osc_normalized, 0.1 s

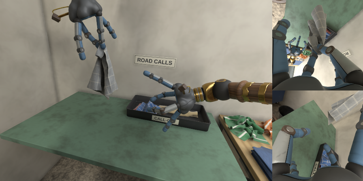R 512 -140 209, -2 92 -39, 100 4 5, 69, tips 0 -45 179, 146 0 157, 0 44 179, -146 0 158. L 517 114 448, 29 -28 -91, 24 95 -22, 0, tips 0 11 182, 115 0 177, 1 -8 183, -115 0 177. Base. Camera -42 -196 485, 90 22 -36, 26 -96 6

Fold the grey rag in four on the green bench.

[-0.007, 0.021, 0.009, 0.020, 0.029, -0.011, 0.29, 0.000, 0.000, 0.000, 0.000, 0.000, 0.000, 0.000, 0.000, 0.000, 0.000, 0.000, 0.000, -0.015, -0.009, -0.002, -0.002, 0.000, 0.008, 1.00, 0.000, 0.000, 0.000, 0.000, 0.000, 0.000, 0.000, 0.000, 0.000, 0.000, 0.000, 0.000, 0.000, 0.000, 0.000]
